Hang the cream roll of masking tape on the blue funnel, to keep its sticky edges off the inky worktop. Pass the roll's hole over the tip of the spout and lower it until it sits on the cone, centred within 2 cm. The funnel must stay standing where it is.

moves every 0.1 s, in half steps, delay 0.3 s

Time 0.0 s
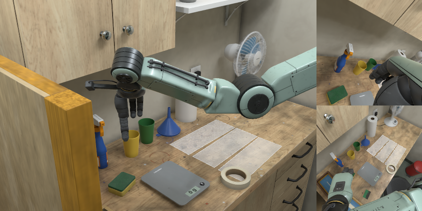C526 R473626477500600500499500600115t519487648i527625649m505626650r484626645e559595459

hold
R505506502500498500500
R514516506500496500500
R530534511500490500500
R545552518500486500500
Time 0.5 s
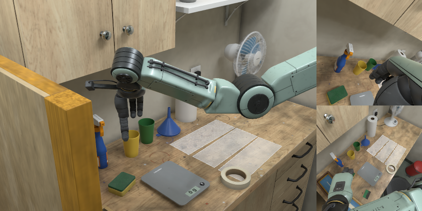C526 R473627477500600500498500600115t519487648i527625649m505626650r484626645e559596459

R558566522500484500500
R565568526500482500500
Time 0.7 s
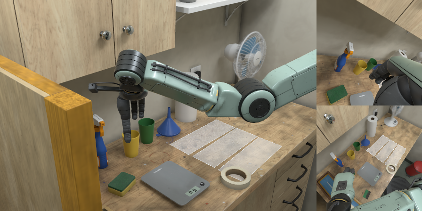C526 R476630478500600500495500600115t519487648i527625649m505626650r484626645e562603460

R570570527500480500500
R573568528500480500500
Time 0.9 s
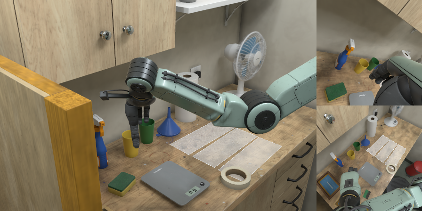C526 R483637480500600500489500599115t519487648i527625649m505626650r484626645e569614462

R575566529501482497500
R578564530501484497500
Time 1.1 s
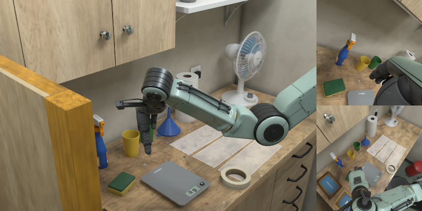C526 R492647484499600500479500598115t519487648i527625649m505626650r484626645e578625465

R582562533500484500500
R583558532500484500500
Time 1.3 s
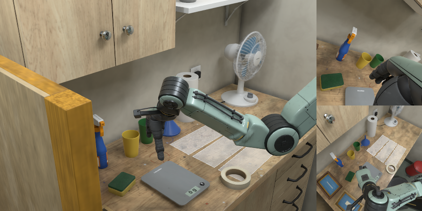C526 R499652487500600500473500596115t519487648i527625649m505626650r484626645e588633467

R585552531499486498500
R586550533500488500500
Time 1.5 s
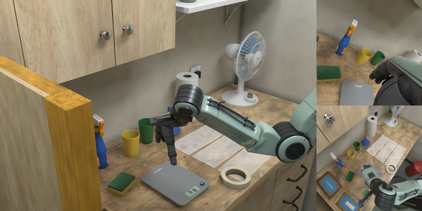C526 R508659490499600500467500594115t519487648i527625649m505626650r484626645e599641470

R584548534502488499500
R587544534502488499500
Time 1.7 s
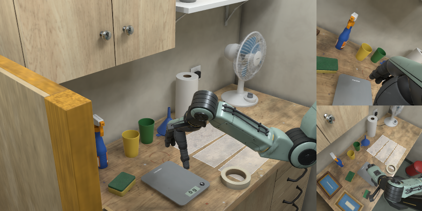C526 R517665494500600500462500592115t519487648i527625649m505626650r484626645e610647472

R590542535500488500500
R592540536499490498500
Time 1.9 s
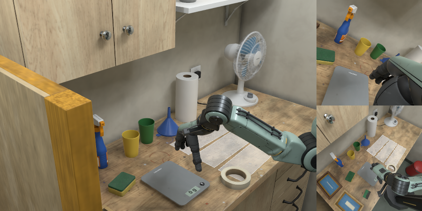C526 R529672498500600500456500590115t519487648i527625649m505626650r484626645e622651473

R594536535499492498500
R592534536500492500500
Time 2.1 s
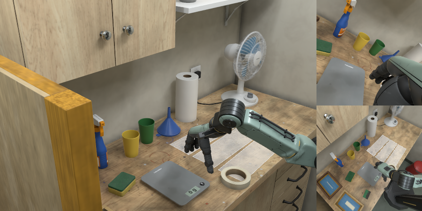C526 R537675501499600500453500588115t519487648i527625649m505626650r484626645e634654475

R589534534502494499500
R582532530502496499500
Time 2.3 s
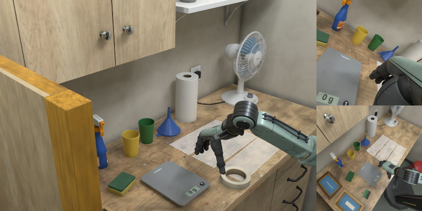C526 R548680505500600499450501586115t519487648i527625649m505626650r484626645e646655474

R565524526
R545516518
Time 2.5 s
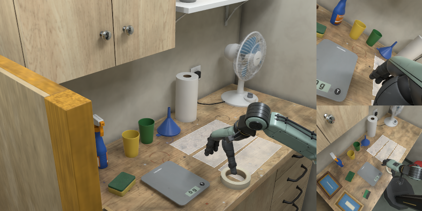C526 R560684510500600500447500585115t519487648i527625649m505626650r484626645e658655473

R525510510
hold
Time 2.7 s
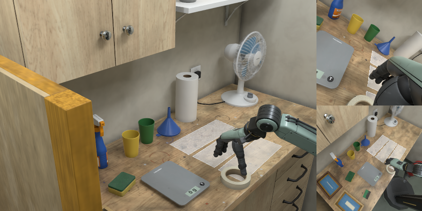C526 R567687513500600500446500584115t519487648i527625649m505626650r484626645e666654470

hold
hold
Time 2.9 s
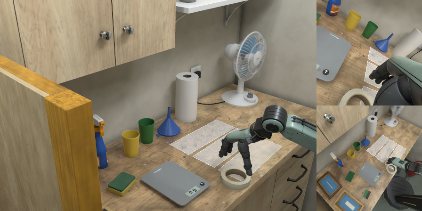C526 R569687513500600500446500584115t519487648i527625649m505626650r484626645e669653469

hold
R504510503
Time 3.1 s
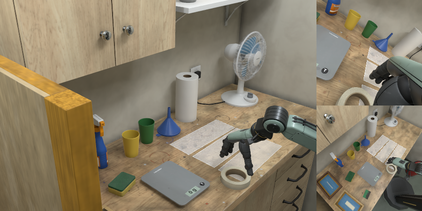C526 R569687513500600500446500584115t519487648i527625649m505626650r484626645e669653469

R504524504
R503542505
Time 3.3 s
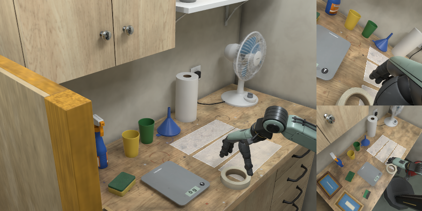C526 R569687513500600500446500584115t519487648i527625649m505626650r484626645e669653469

R504554507
R503550505
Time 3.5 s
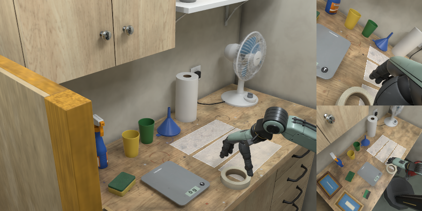C526 R569691514500600500446500584115t519487648i527625649m505626650r484626645e670653469

R503542501
R502532499
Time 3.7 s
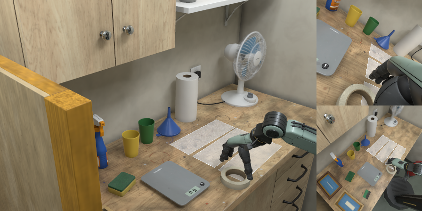C526 R570698515500600500446500584115t519487648i527625649m505626650r484626645e671653468

R500522500
R500512500
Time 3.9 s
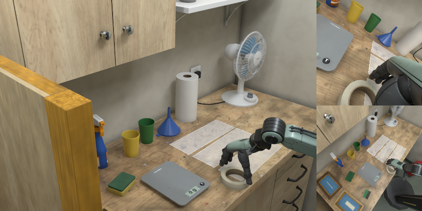C526 R570701515500600500446500584115t519487648i527625649m505626650r484626645e672652468

hold
hold
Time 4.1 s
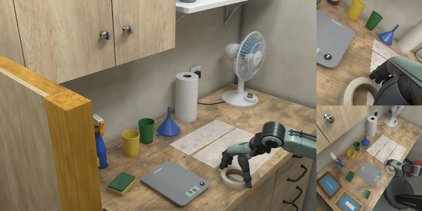C526 R570704515500600500446500584115t519487648i527625649m505626650r484626645e672652468

hold
Rt500503501i500497501m500497500r500497500
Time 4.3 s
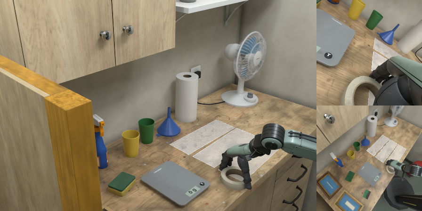C526 R570704515500600500446500584115t519487648i527625649m505626650r484626645e672652468

Rt500505501i500495501m500495500r500495500
Rm500495500r500495500
Rt500505500i500496500m500495500r500495500
Rt500500501i500501500m500495500r500495500
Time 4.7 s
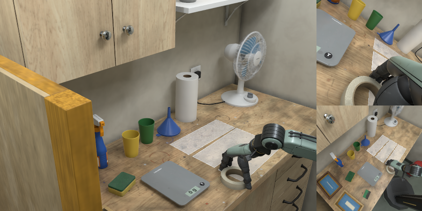C526 R570704515500600500446500584114t520490648i527622650m505623650r484623645e672652468

Ri500502500m500495500r500495500
Rt500506501i500497500m500499500r500496500
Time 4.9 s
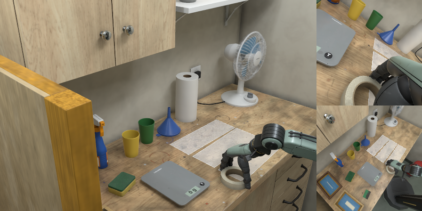C526 R570704515500600500446500584108t520492648i527620650m505620650r484620645e672652468

Rt500518502i500491501m500498500
Rt500526503i500486502m500496501
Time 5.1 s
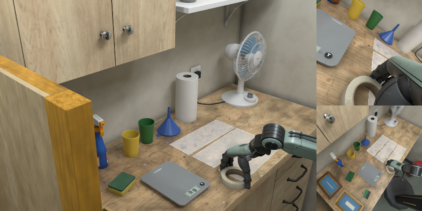C526 R570704515500600500446500584110t520491648i527622650m505618650r484617645e672652468

Rt500525502i500487502m500492500
R498492501t500524502i499485503m500490501r500499500
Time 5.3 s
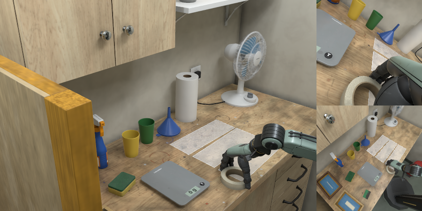C526 R570704515500600500446500584106t520494649i527619650m505619650r484615645e672652468

R497478504i499484502
R490460516r500499500
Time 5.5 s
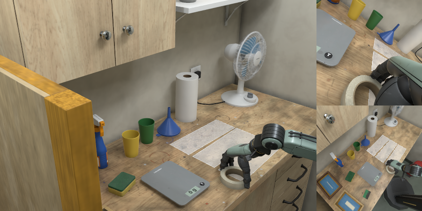C526 R570704515500600500446500584104t520497649i528620650m505620650r484615645e672652468

R479444533500498500500
R466436553
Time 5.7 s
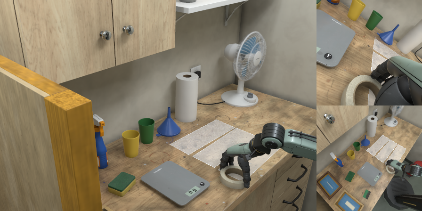C526 R569701516500600500446500584104t520496649i527619650m505619650r484614645e672652468

R456440567
R449446575500498500500
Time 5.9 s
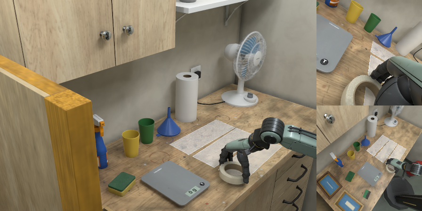C526 R567696519500600500446500584104t520496649i527619650m505619650r484614645e668653468

R447450581
R448450583502498499500
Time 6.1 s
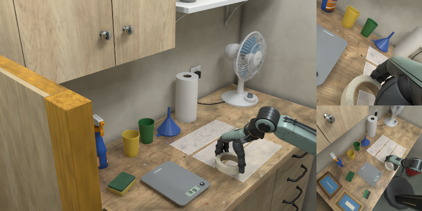C526 R563689526500600500446500584104t520496649i527619650m505619650r484614645e659655470

R448450583
R448454583500498500500
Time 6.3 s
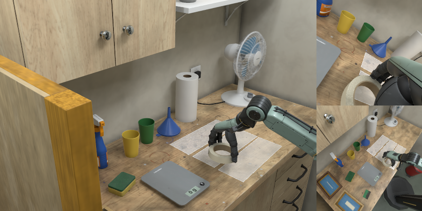C526 R557684535500600499445501583104t520496649i527619650m505619650r484614645e649655475

R446460583501498502500
R444466584503498501500
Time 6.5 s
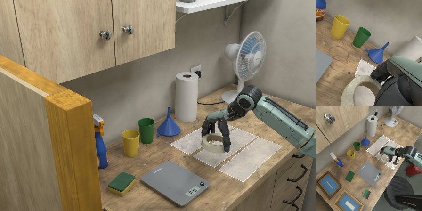C526 R551678544500600500444501583104t520496649i527619650m505619650r484614645e639654481

R444474584503496501500
R443482587
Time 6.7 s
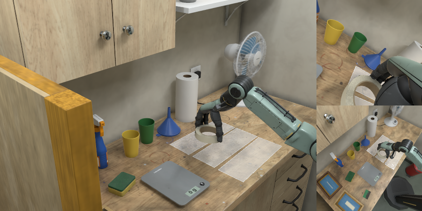C526 R545674554500600499443501582104t520496649i527619650m505619650r484614645e630652488

R442488590501498502500
R442494590
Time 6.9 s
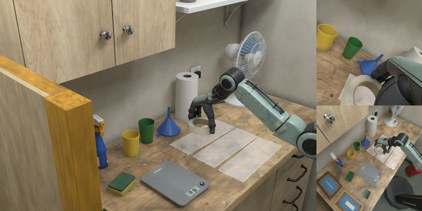C526 R538671564501600499442501581104t520496649i527619650m505619650r484614645e622649495

R442498590503498501500
R443500587504496503500
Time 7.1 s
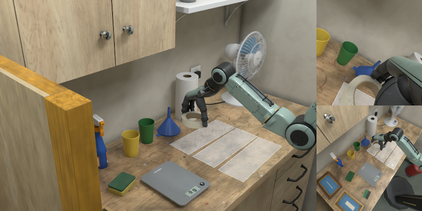C526 R532669574501600499441501581104t520496649i527619650m505619650r484614645e615644503

R446500583
R449500577502498504500
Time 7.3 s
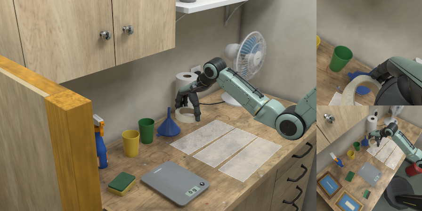C526 R524669587501600499440501580104t520496649i527619650m505619650r484614645e608639510

R455502570503498501500
R459504561503498501500
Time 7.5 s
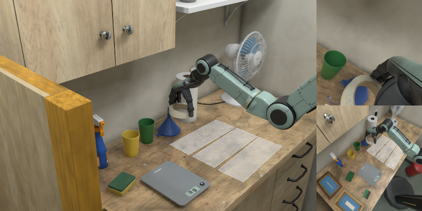C526 R519669594501600499439501580104t520496649i527619650m505619650r484614645e603633517

R467504546
R478504531
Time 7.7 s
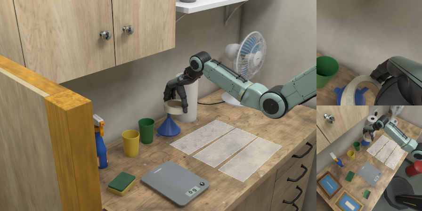C526 R514670602501600499439502579104t520496649i527619650m505619650r484614645e598625523

R489504514
hold
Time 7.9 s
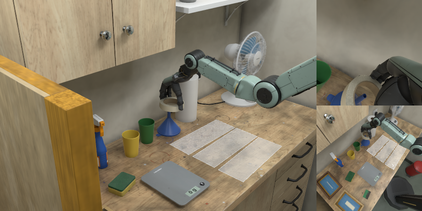C526 R510670608501600499438502579104t520496649i527619650m505619650r484614645e594619528

R499500498
R499500498501498502500
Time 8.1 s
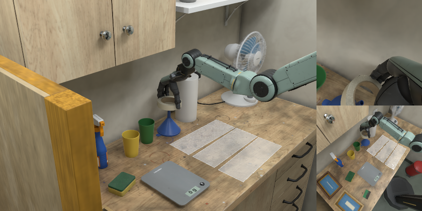C526 R509670610501600499438501579104t520496649i527619650m505619650r484614645e593617530

hold
hold
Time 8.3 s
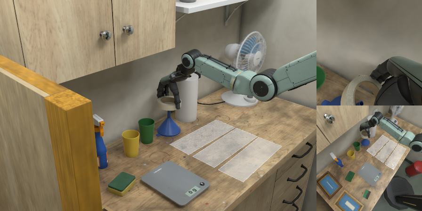C526 R509670610500600500438500579104t520496649i527619650m505619650r484614645e593617529

R500512500
R500528500
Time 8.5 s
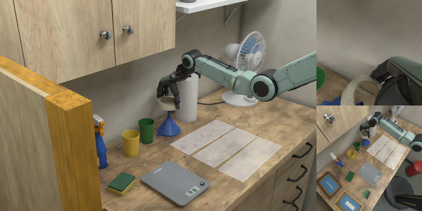C526 R509671610500600500438500578104t520496649i527619650m505619650r484614645e593617529

R502550499
R501566502
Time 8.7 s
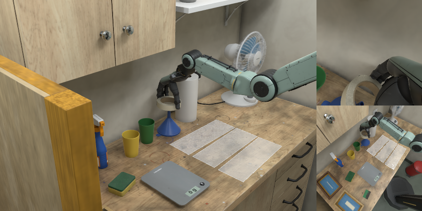C526 R509672610500600500438500578104t520496649i527619650m505619650r484614645e593617529

R501576502
R500570500
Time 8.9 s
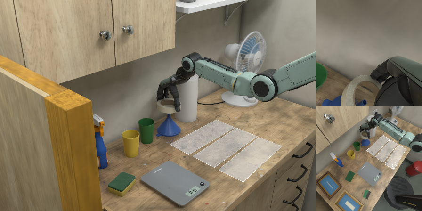C526 R509677610500600500438500578104t520496649i527619650m505619650r484614645e593617529

R502554499
R502534499
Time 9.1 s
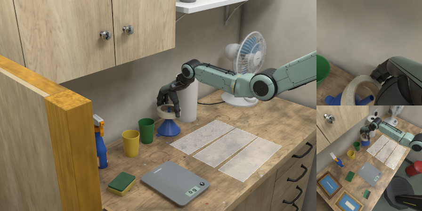C526 R509685610500600499438501578104t520496649i527619650m505619650r484614645e592616530

R500522500t500522501i499484502m501491500
R500516500
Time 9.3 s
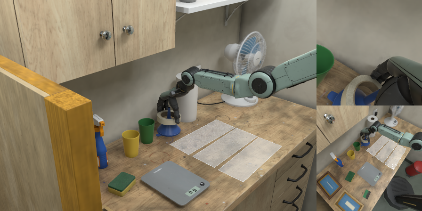C526 R509692610500600499438501578104t520496649i527619650m505619650r484614645e591614531

R500508500
hold
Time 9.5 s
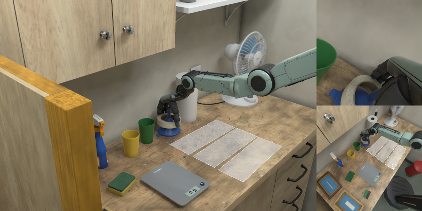C526 R509695610500600500438500578104t520496649i527618650m505619650r484614645e591612532

hold
Rt500518502i500489502m501494500
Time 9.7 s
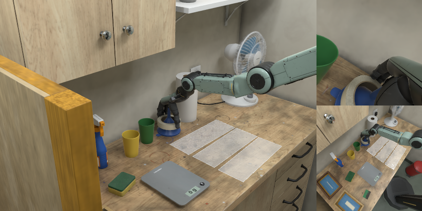C526 R509696610500600500438500578104t519496649i527618650m505619650r484614645e590611533

Rt500506501i500496501m500498500
Rt500499500i500501500m500501500
Rr500501500
Rt500499500m500501500r500502500
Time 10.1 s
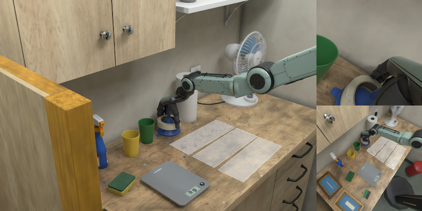C526 R509696610500600500438500578107t519494648i527619650m505620650r484614645e590611533

Ri500501500m500501500
Rt500498500i500502500m500503500r500504500
Rt500494499i500505499m500505500r500509500
Rt500494499r500510500
hold
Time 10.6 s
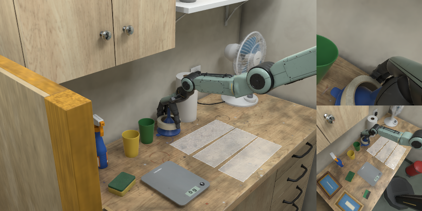C526 R509696610500600500438500578111t519492648i528622650m505622650r484617645e590611532

hold
hold
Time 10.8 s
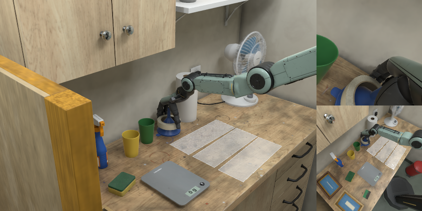C526 R509696610500600500438500578115t519488647i528624649m505625650r484623646e590611532

R500500500
hold
R500498500
R500490500
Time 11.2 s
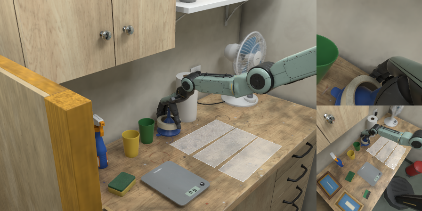C526 R509696610500600500438500578115t519486647i528625649m505625650r484626645e590611533

R499478503
R499456503
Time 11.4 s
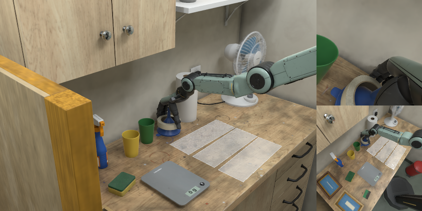C526 R509696610500600500438500578115t519486647i528625649m505625650r484626645e590611533

R500436500
R503420496
